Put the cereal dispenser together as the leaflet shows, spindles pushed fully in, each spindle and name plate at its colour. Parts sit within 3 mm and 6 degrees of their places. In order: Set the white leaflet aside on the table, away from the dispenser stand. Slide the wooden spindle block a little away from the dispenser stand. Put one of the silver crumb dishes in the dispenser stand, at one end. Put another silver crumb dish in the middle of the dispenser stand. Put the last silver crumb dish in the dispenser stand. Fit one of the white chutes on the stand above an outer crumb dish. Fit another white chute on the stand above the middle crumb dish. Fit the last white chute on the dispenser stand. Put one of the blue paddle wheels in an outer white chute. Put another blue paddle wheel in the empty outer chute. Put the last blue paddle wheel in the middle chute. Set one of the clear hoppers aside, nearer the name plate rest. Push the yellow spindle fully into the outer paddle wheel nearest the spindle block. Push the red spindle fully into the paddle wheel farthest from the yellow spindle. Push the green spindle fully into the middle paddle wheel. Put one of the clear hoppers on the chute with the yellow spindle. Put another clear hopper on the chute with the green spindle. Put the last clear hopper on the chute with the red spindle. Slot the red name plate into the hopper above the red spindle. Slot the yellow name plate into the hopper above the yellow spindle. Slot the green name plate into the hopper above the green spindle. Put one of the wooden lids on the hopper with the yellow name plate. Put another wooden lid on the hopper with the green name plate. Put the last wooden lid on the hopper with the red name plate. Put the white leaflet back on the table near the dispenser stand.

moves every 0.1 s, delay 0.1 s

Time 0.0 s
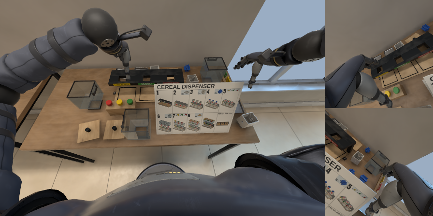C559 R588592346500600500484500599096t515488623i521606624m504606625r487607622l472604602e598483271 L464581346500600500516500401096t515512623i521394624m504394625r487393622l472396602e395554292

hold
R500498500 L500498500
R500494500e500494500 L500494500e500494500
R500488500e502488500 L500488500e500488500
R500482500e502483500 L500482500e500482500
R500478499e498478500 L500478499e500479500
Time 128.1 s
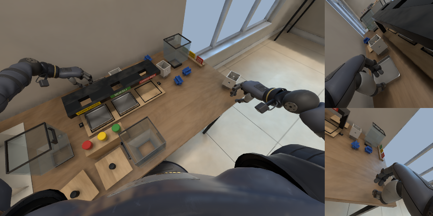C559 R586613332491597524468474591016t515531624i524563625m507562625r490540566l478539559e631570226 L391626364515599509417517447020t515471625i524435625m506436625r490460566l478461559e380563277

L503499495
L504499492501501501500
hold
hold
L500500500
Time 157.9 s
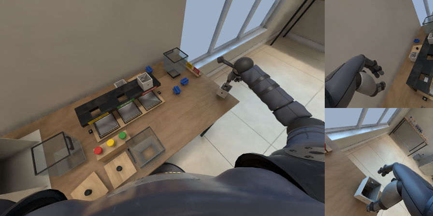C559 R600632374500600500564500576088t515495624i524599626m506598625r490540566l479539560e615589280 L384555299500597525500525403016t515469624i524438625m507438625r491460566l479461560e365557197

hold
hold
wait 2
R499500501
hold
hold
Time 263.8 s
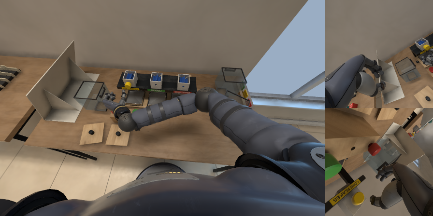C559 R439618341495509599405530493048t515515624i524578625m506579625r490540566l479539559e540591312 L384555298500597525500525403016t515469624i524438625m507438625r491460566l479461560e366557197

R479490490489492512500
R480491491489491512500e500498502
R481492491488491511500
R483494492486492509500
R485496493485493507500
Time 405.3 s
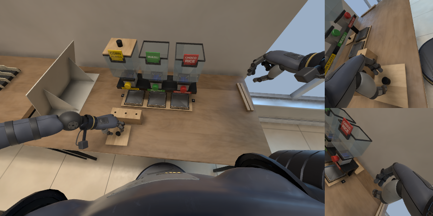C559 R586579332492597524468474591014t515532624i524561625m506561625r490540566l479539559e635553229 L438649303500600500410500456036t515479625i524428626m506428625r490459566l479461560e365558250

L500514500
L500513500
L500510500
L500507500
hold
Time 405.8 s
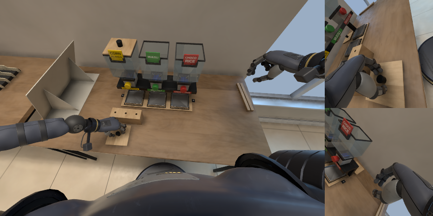C559 R586579332492597524468474591014t515532624i524561625m506561625r490540566l479539559e635553229 L438656303500600500410500456036t515479625i524428626m506428625r490459566l479461560e366562253

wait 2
Lt500494500i500507500m500505500
L500500500
Li500507499m500505500
Lt500495500i500507499m500505500
Lt500496500i500506500m500505500
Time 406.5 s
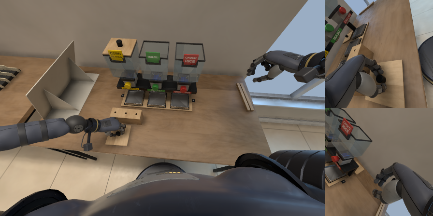C559 R586579332492597524468474591014t515532624i524561625m506561625r490540566l479539559e635553229 L438657303500600500410500456024t515473625i524435625m506433625r490459566l479461560e366562253

Lt500496500m500505500
Lt500501500i500499500m500505500
Lm500505500
Lm500502500
Lt500492498i499505499m500501499l500500499
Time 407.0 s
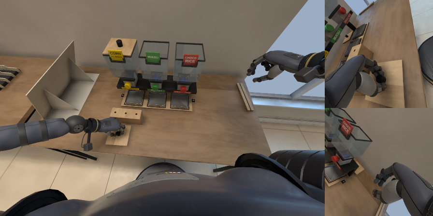C559 R586579332492597524468474591014t515532624i524561625m506561625r490540566l479539559e635553229 L438657303500600500410500456019t515473625i524437625m506439626r490459566l479461560e366562253

Lt500488498i499507499m500501499r500500497l500500497
Lt500491498i499505499
L500497500t501492498i499505499m500503499
L500493500t501491497m500504498r500500497l500500498
L500486500i499506498l501500498
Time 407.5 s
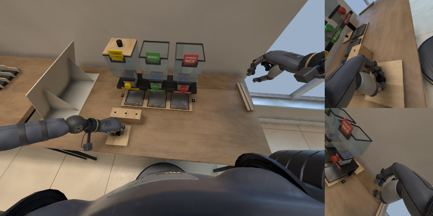C559 R586579332492597524468474591014t515532624i524561625m506561625r490540566l479539559e635553229 L438656303500600500410500456016t515470624i524439626m506439625r491460563l479461557e366561252

L501478501r499500497l501499498
L502469502t501490498i499507498r499500497l501499498e496485494
L503461503t501488497m500504498l500500498e495482492
L505455505t502487497i499507498m500505498r500499497l500500498e496483493
L507453508l500500498e497484496
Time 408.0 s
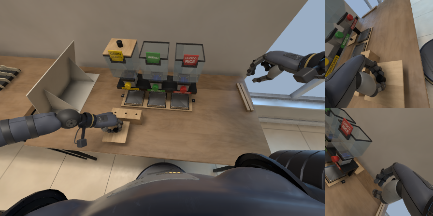C559 R586579332492597524468474591014t515532624i524561625m506561625r490540566l479539559e635554229 L439640304500600500410500456016t515470624i524439626m506439625r490460559l479460554e364554249

L509452512i499508498e499485501
L512454515r500499499l500499499e502484509
L514455518r500499499l500499499
L515455518
L514455518
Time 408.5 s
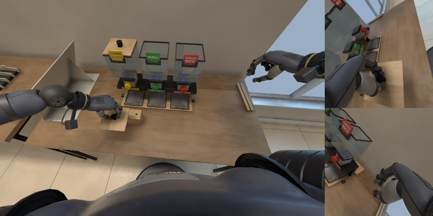C559 R586579332492597524468474591014t515532624i524561625m506561625r490540566l479539559e635553229 L444617311499600500410500456015t515470624i525440626m507439625r490458557l478459552e365547252

L514455518
L514455518e508482517
L514455517e510478517
L514454518500501499500
L514454518
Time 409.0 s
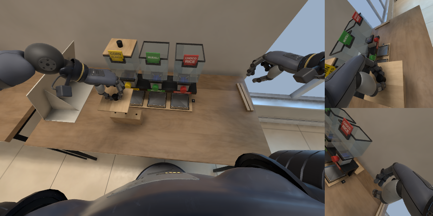C559 R586579332492597524468474591014t515532624i524561625m506561625r490540566l479539559e635553229 L452592320500600500410500456015t515470624i525440626m507439625r490458556l478459551e369537261

L514455518500500500500
L514455517e516477517
L515455518
L515456519
L518463523i498508497r499499499
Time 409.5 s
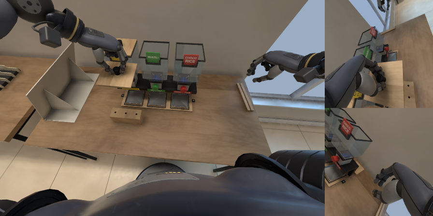C559 R586579332492597524468474591014t515532624i524561625m506561625r490540566l479539559e635553229 L460567330500600500410500457015t515470624i525440626m507439625r490458556l478459551e377526271

L524475530
L528487536500501500500e534490530
L531495539e537493530
L532499539e539498530
L531501539e541502528
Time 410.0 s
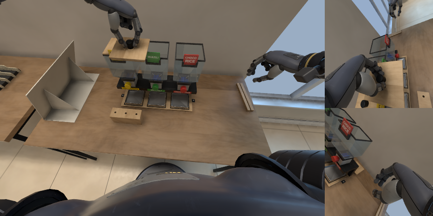C559 R586579332492597524468474591014t515532624i524561625m506561625r490540566l479539559e635553229 L473555348500600499409500457015t515470624i524440626m506439625r489457556l478459551e394520286

R500500499 L529503538e542504525
L528506536e543506523
L523512529e534509517
L514520517e519512511
L506522508501501500500e506512505
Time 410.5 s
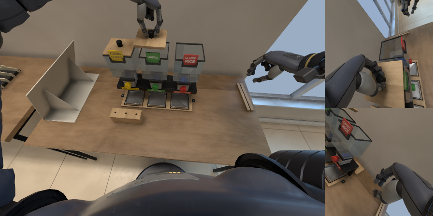C559 R586579332492597524468474591014t515532624i524561625m506561625r490540566l479539559e635553229 L489558367500600499409500458015t515470624i524440626m506439625r489457556l478459551e417522299

L501517502e499507501
L499510499e497503500
L500504499e498503500
hold
hold
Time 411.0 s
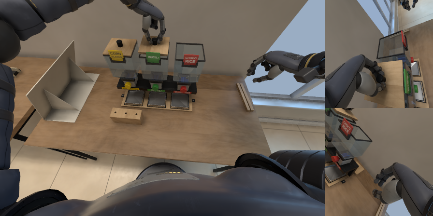C559 R586579332492597524468474591014t515532624i524561625m506561625r490540566l479539559e635553229 L491566369500600500409500458015t515470624i524440626m506439625r489457556l478459551e418526301

hold
L498501499500499499500
L498502498499499499500
L499503498t503487497i498509497
L500503499
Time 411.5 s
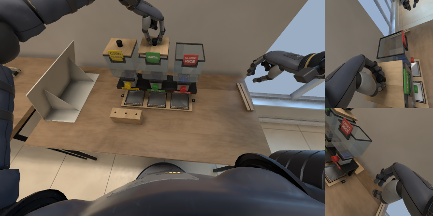C559 R586579332492597524468474591014t515532624i524561625m506561625r490540566l479539559e635553229 L491566369501600499409501458015t515470624i524440626m506439625r489457556l478459551e417527301

L500504499
L500505499
L500505499
L500504499
hold
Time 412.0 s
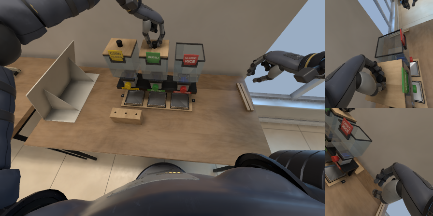C559 R586579332492597524468474591014t515532624i524561625m506561625r490540566l479539559e635553229 L491569368501600499409500458015t516470625i524440626m506439625r489457556l478459551e417528301

hold
L500501500t501490497i498507498m500503499
Lt500497499i499502499m500501499
Lt500501500i500499500m500499500
Lt500502500i500498500m500498500
Lt500503500i500497500m500497500
Lt500504500i500496500m500495500
Lt500507500i500490500m500492500r500502504l500501502
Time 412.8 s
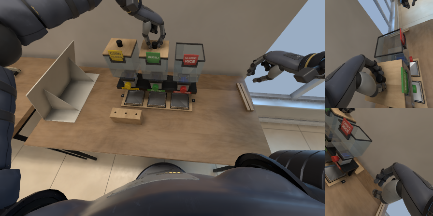C559 R586579332492597524468474591014t515532624i524561625m506561625r490540566l479539559e635553229 L491569368501600499409500458023t515474625i524436626m507436625r489457556l478459551e417528301

Lt500505500i500492500r500501504l501502505
Lt500503500r500502507l500501504
hold
Lr500500504l500500502
L500496499t500499500r500500502
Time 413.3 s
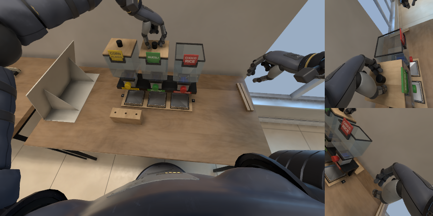C559 R586579332492597524468474591014t515532624i524561625m506561625r490540566l479539559e635553229 L491569368501600499409500458034t515478625i524428626m507429625r490460563l478460556e417528301

L500492499r500500502l501500502
L500487500r500500502l501500502
L500484500
L500484500
L500486500l500500501
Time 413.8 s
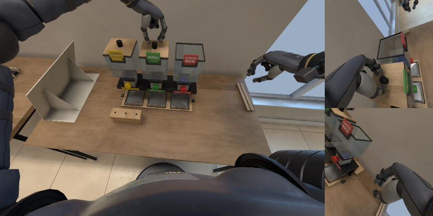C559 R586579332492597524468474591014t515532624i524561625m506561625r490540566l479539559e635553229 L491563368501600499409500458034t515478625i524428626m507429625r490459566l479460558e417526301

L499491500
hold
hold
hold
B504500500
B516500500
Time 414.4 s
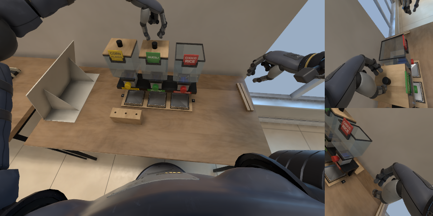C559 R586579332492597524468474591014t515532624i524561625m506561625r490540566l479539559e635553229 L491560368501600499409500458034t515478625i524428626m507429625r490459566l478460559e418525301

B531500500
B544500500
B551500500
B551500500
B545500500
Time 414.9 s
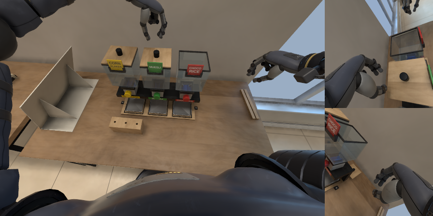C559 R586579332492597524468474591014t515532624i524561625m506561625r490540566l479539559e635553228 L491561368501600499409500458034t515478625i524428626m507429625r490459566l478460559e418525300

L501497495 B534500500
B519500500
hold
hold
hold
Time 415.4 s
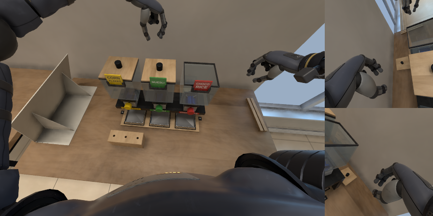C559 R586579332492597524468475591014t515532624i524561625m506561625r490540566l479539559e635553228 L491561368501600499409500458034t515478625i524428626m507429625r490459566l478460559e418525299

hold
hold
R497505504499498500500t500496500i500504500m500505500
R495509505499495500500t500489500i500511500m500511500
R492514508499492499500
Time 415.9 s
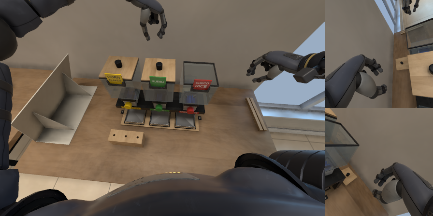C559 R585580332491597524467475591015t515532624i524562625m506562625r490540566l479539559e635553229 L491561368501600499409500458034t515478625i524428626m507429625r490459566l478460559e418525300

R489518513499490499500m500507500
R485525518498487499500
R482530521497485498500
R481531521497484498500
R481531521497483498500
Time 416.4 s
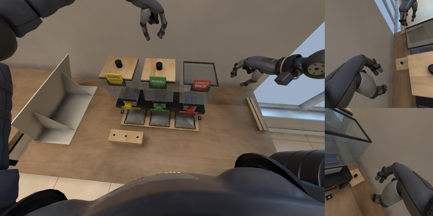C559 R578592340489598518448479583036t515521624i524572625m506572625r490540566l479539559e636550243 L491560368501600499409500458034t515478625i524428626m507429625r490459566l478460559e418525300

R481531520498483498500
R480531520498484498500
R480531521498484497500
R481531521498483497500
R481531521499483497500
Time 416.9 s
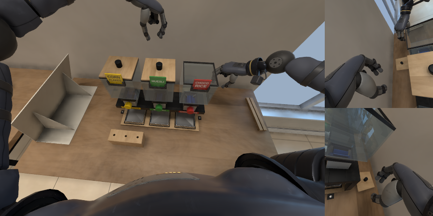C559 R566611352489599508421487560036t515521624i524572625m506572625r490540566l479539559e631548273 L491560368501600499409500458034t515478625i524428626m507429625r490459566l478460559e418525301

R481530521499483497500e479505545
R481530521499483497500e476506543
R481531521499484497500
R480532520499484496500
R480531520500483496500
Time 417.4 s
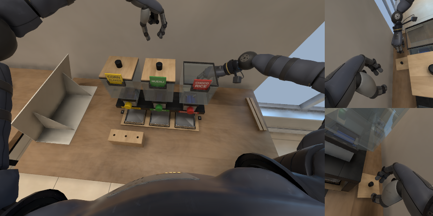C559 R557627363493600502407492535036t515521624i524572625m506572625r490540566l479539559e620552292 L491560368501600499409500458034t515478625i524428626m507429625r490459566l478460559e418525300

R481529519500484497500
R483528518500485497500
R485524516500487497500
R488519513500490498500
R492513509501493498500
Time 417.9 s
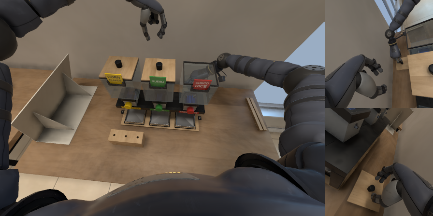C559 R547644373498600499400499505036t515521624i524572625m506572625r490540566l479539559e598565311 L491561368501600499409500458034t515478625i524428626m507429625r490459566l478460559e418525300

R495508505501495498500e485503509
R498504502
hold
hold
hold
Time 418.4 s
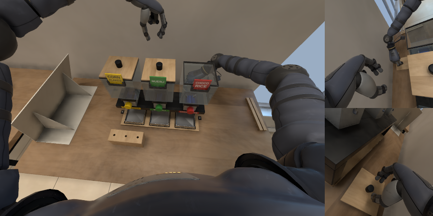C559 R545647376500600500400500499036t515521624i524572625m506572625r490540566l479539559e594566313 L491560368501600499409500458034t515478625i524428626m507429625r490459566l478460559e418525301

hold
R500504499
R500509498
R499512498500500501500
R499513499
R500514499
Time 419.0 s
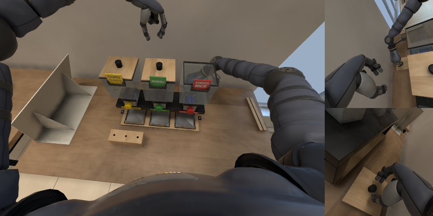C559 R544651375500600500400500499036t515521624i524572625m506572625r490540566l479539559e593568313 L491560368501600499409500458034t515478625i524428626m507429625r490459566l478460559e418525301

R500513500
R500510500
R500506500
R500503500
hold
